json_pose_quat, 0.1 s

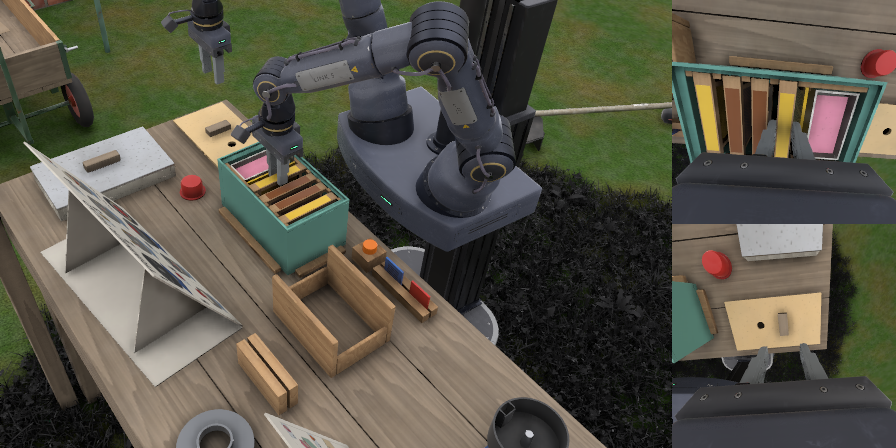R 408 -338 183, 0 0 -100, 11 -99 0, 45. L 419 -4 134, 0 0 -100, 11 -99 0, 21. Base. Camera 903 936 1049, -40 -59 -71, -85 52 4
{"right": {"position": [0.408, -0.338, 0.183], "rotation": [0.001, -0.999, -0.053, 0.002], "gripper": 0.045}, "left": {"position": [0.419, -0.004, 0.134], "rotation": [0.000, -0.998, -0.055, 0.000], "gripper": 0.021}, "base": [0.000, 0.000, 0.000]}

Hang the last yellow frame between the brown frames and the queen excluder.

{"left": {"position": [0.419, -0.003, 0.130], "gripper": 0.015}}
